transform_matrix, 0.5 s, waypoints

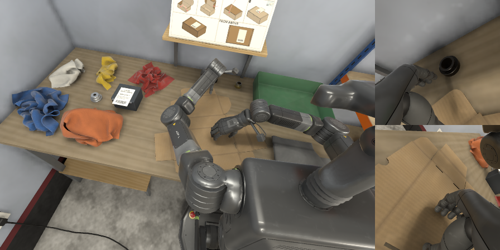R 365 116 29, 13 0 -99, -26 96 -3, 60, tips 15 11 124, 21 86 126, 4 86 125, -12 87 122, -27 88 109. L 695 198 44, 1 0 -100, -99 -17 -1, 96, tips 15 12 123, 21 -106 124, 4 -106 125, -12 -107 122, -28 -104 102. Base. Camera -66 286 734, 56 1 -83, 11 -99 6
right matrix: -0.957 -0.262 0.127 0.365 -0.265 0.964 -0.001 0.116 -0.123 -0.035 -0.992 0.029; gripper: 0.060; thumb: 0.015 0.011 0.124; index: 0.021 0.086 0.126; middle: 0.004 0.086 0.125; ring: -0.012 0.087 0.122; little: -0.027 0.088 0.109
left matrix: 0.166 -0.986 0.006 0.695 -0.986 -0.166 -0.002 0.198 0.003 -0.005 -1.000 0.044; gripper: 0.096; thumb: 0.015 0.012 0.123; index: 0.021 -0.106 0.124; middle: 0.004 -0.106 0.125; ring: -0.012 -0.107 0.122; little: -0.028 -0.104 0.102
base: 0.000 0.000 0.000

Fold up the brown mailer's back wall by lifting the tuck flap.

right matrix: -0.957 -0.262 0.128 0.365 -0.264 0.964 -0.001 0.116 -0.123 -0.035 -0.992 0.010; gripper: 0.062; thumb: 0.015 0.008 0.124; index: 0.021 0.085 0.125; ring: -0.012 0.086 0.122
left matrix: 0.166 -0.986 0.005 0.695 -0.986 -0.166 -0.001 0.197 0.002 -0.005 -1.000 0.044
